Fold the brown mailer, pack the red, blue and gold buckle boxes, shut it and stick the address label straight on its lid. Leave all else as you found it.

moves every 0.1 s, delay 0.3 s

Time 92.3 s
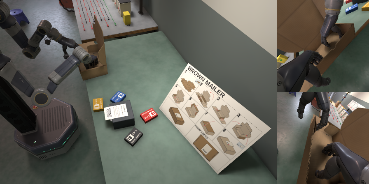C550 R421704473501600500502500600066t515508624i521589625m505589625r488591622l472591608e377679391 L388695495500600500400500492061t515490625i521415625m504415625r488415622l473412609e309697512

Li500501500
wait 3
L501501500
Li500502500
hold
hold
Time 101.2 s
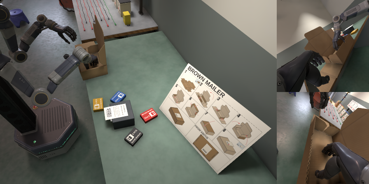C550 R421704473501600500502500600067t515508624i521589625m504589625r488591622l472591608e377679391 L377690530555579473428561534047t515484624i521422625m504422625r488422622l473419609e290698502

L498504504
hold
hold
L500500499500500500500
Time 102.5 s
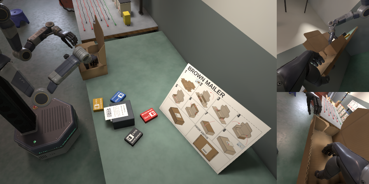C550 R421704473501600500502500600068t515507625i521589625m504589625r488591622l472591608e377679391 L375706537557573463439568540047t515484624i521422625m504422625r488422622l473419609e294699506

L516499498
L516499498
L512494499
L505485499
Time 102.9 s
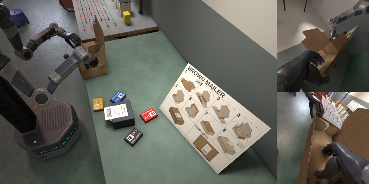C550 R421704473501600500502500600068t515507625i521589625m504589625r488591622l472591608e377679391 L383706536557573463439568540047t515484624i521422625m504422625r488422622l473419609e296699508

L503476498501501500500
L505470496501502501500
L508468493502504503500
L511468489502506504500
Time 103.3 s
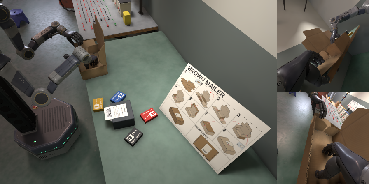C550 R421704473501600500502500600068t515506625i521589625m504589625r488591622l472591608e377679391 L386700536557573463439568540048t515485624i521422625m504422625r488422622l473419609e299699510

L514471486503507504500
L516474483503508503500
L517476479503509503500t500498500
L517478478503510504500
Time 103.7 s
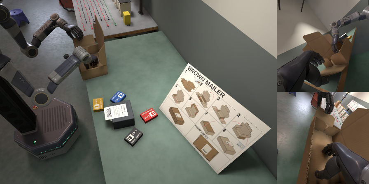C550 R421704473501600500502500600068t515506625i521589625m504589625r488591622l472591608e377679391 L391687531550578461439563548048t515485624i521422625m504422625r488422622l473419609e306698516

L518482476503510504500
L519486474503509503500t500496500
L518489472503509502500
L518491472502509502500
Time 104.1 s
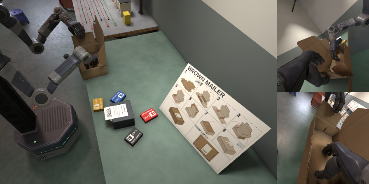C550 R421704473501600500502500600068t515506625i521589625m504589625r488591622l472591608e377679391 L398677522539582459443557559049t515486624i521422625m504422625r488422622l473419609e317694523

L514493478502507501500
L507496489t499497500
L498502506500499499500t499498500i500501500m500501500r500501500l500501500
L490507523499496499500
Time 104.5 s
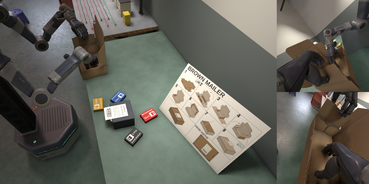C550 R421704473501600500502500600068t515506625i521589625m505589625r488591622l472591608e377679391 L405673510531585457450553569047t515484625i521422625m504422625r488422622l473419609e326690525

L485511533498494499500t500497500r500506500l500506500
L484512535499493499500t501500500i500501500m500501500r500501500l500501500
L484509535500493500500t501498500r500505500l500505500
L484504535500495501500t501500500i500502500r500498500l500499500
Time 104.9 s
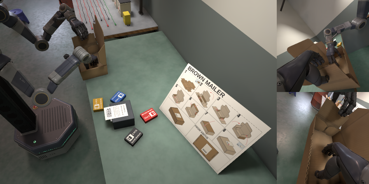C550 R421704473501600500502500600068t515506625i521589625m504589625r488591622l472591608e377679391 L402676518534584458447554566045t514482625i521423625m504423625r488424622l473421609e322692526

L483502534501496501500t500497500i500501500m500501500r500499500
L482501534501495501500t500499500i500501500
L482503535501494501500t500500499i500501500
L482508536500493501500t500501500
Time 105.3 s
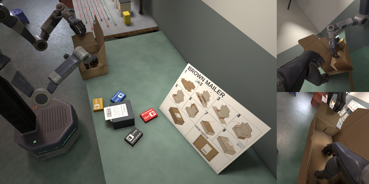C550 R421704473501600500502500600068t515506625i521589625m504589625r488591622l472591608e377679391 L395678534537584461442554561042t515481625i521424625m504424625r488425622l473423609e319692528

L487519526500494500500
L496532509
L504527492500501500500t500501500i500499500m500499500r500499500l500499500
L509506480500504500500
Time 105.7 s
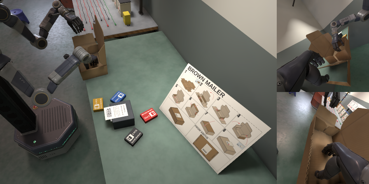C550 R421704473501600500502500600068t515506625i521589625m504589625r488591622l472591608e377679391 L387683549541584465436554555042t515481624i521425625m504425625r488424622l473422609e316693530

L512490474500506500500t500502500i500498500m500498500r500498500l500498500
L514485473500506500500
L515485473500508499500t500503500i500496500m500497500r500497500l500497500
L516486474499511499500
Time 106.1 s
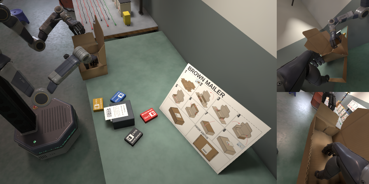C550 R421704473501600500502500600068t515506625i521589625m504589625r488591622l472591608e377679391 L391688542539584463439554558044t515483624i521424625m504424625r488423622l473421609e315694527

L518488475498514499500t500504500i500496500m500495500r500496500l500496500
L519491474499515498500m500495500
L519495474500513497500t500505500i500496500m500493500r500496500l500496500
L520499474500511496500m500494500r500497500
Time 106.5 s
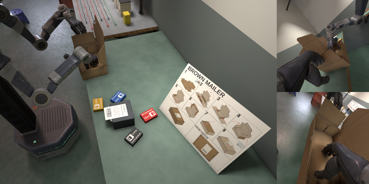C550 R421704473501600500502500600068t515506625i521589625m504589625r488591622l472591608e377679391 L398681530533583456450555566050t515486624i521420625m504421625r488420622l473418609e321691529

L520504475501508496500t500504500i500496500m499493499r500496500l500498500
L518511476503505497500i500496500r500497500l500498500
L516518478505502498500m500501500r500499500l500499500
L515524480507501499500m500503501
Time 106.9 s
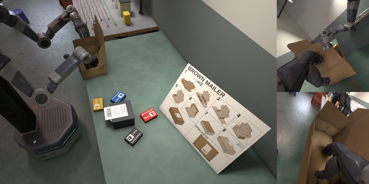C550 R421704473501600500502500600068t515506625i521589625m504589625r488591622l472591608e377679391 L406681519529582451465557574059t514490624i521418625m504413625r488416622l473414609e328688529

L510521486506500499500
L504510494503500499500i500498500m500502500
hold
Lt501499500
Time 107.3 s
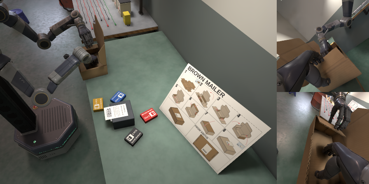C550 R421704473501600500502500600068t515506625i521589625m504589625r488591622l472591608e377679391 L412689511530585457468552580062t515492624i521414625m504414625r488415622l473413609e329688527

Li500500501
L500501500501500501500t501494500i500503500m500502500r500505500l500505500
L501503499506499502500t500492500i500505500
L501506497513499503500
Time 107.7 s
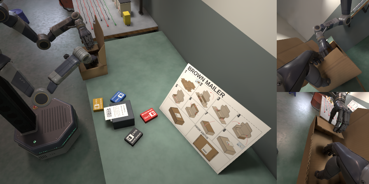C550 R421704473501600500502500600068t515506625i521589625m504589625r488591622l472591608e377679391 L412690510530585457469551580063t515492624i521413625m504414625r488415622l473413609e329689526

L501507497517499503500t500493500i500505500m500503500r500503500l500502500
L501508497517499503500i500505500l500502500
L501509497516499502500t500495500i500506500m500503500r500503500l500503500
L501510498514499501500t500495500m500503500r500503500l500503500
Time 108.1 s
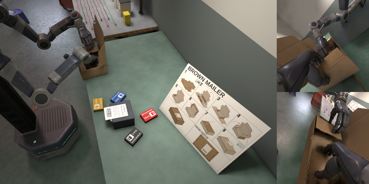C550 R421704473501600500502500600068t515506625i521589625m504589625r488591622l472591608e377679391 L413692510528592473466536587056t515487625i521416625m504416625r488420622l473418610e329688527

L501510499513499501500t501494499i500505500m500503500r500503500l500503500
L501510499513499500500t501493499m500503500r500503500l500503500
L500509500510499500500t501494499i500504500m500503500r500503500l500503500
L500508501507500499500t500494500i500504500m500503500r500503500l500503500
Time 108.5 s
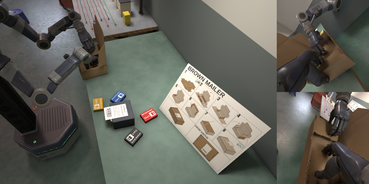C550 R421704473501600500502500600068t515506625i521589625m504589625r488591622l472591608e377679391 L413696511525597494464515592048t515484624i521421625m504420625r488423622l473422609e330688527

L500508501505500499500t500494500i500504500m500503500r500503500
L499507501505500499500i500504500m500503500r500503500l500502500
L499507501505500499500t501493499i500504500m500503500r500503500l499503500
L499507501504500499500t501492498i500505499m500504499r500503500l499503500
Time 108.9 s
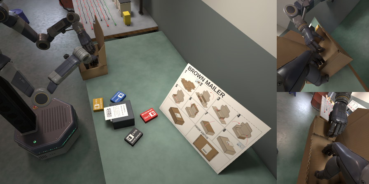C550 R421704473501600500502500600068t515506625i521589625m504589625r488591622l472591608e377679391 L413699511527596506463504593041t515480624i521424625m504424625r488427622l473425609e329689526

L499506502503500499500t501490498i500505499m500504499r500503500l500503500
L499505502502500498500t501490498i500506499l500503500
L499505502502500498500t501491499m500503500
L499504502502500499500t502491499i500506500r500501500
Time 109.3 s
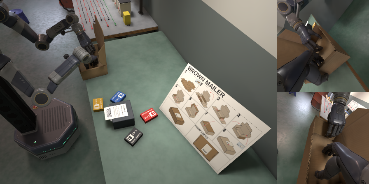C550 R421704473501600500502500600068t515506625i521589625m504589625r488591622l472591608e377679391 L412700512529595513463499593032t515475623i521428625m504428624r488431622l472428609e327689525

L499504502501500499500t502490498i500506499m500503500r500502500l500502500
L500504502501500498500t502489498i500507499m500503500r500503500l500503500
L500505502498500497500t502488497i499509498m500504499r500503500
L500505504494500496500t502487497i499510498l500502500
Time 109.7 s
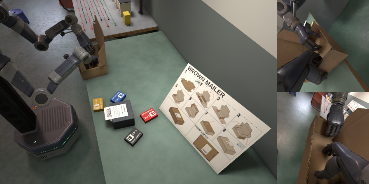C550 R421704473501600500502500600068t515506625i521589625m504589625r488591622l472591608e377679391 L412701513531594515463497593024t515471623i521431625m504431624r488433622l472431609e325690525

R499509498 L500505505491500496500t502486496i499511498m500504499r500502500
L501505505491500496500t503486496i500512498m501505499r500504499l500501500
L502505504494499497500t503485496m501506499l500501500
L502504503497499499500t503485495i499513496m500506498r500505498
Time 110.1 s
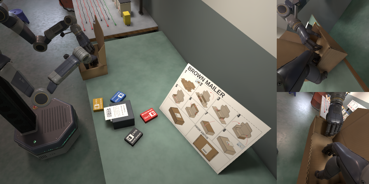C550 R421704473501600500502500600068t515506625i521589625m504590625r488591622l472591608e377679391 L412702514537593509463506593021t515468623i521432625m504432624r488435622l472433610e322692524

Lt503483495i499514496m500507498l500501500
hold
Lt504482494i499514496
Lt504480493i499515495m500507497
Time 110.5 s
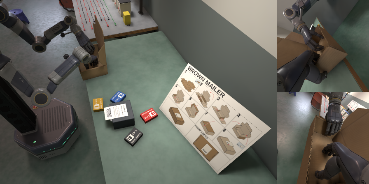C550 R421704473501600500502500600069t515506625i521590625m504590625r488591622l472591608e377679391 L412702514539592503464512592020t515468622i521432625m504433625r488435622l472434610e321692524

hold
L502504503497499499500t504479493i499516496m500508497
L501502503493499497500t504478492i499516495
L501501504491499496500
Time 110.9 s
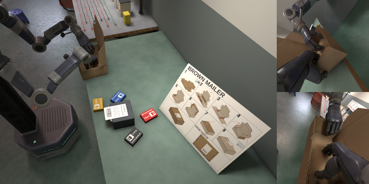C550 R421704473501600500502500600069t515506625i521589625m504590625r488591622l472591608e377679391 L412702514539592504464512592019t515467622i521433625m504433625r487435622l472435609e321692524

L502500503491500496500t505477491i499515495m500508497r501506498
L502499501493500497500t505476491i499516495m500509497l500503500
Lt505477491m500509497r500506498l500503499
Lt505476490i500513496l500504499
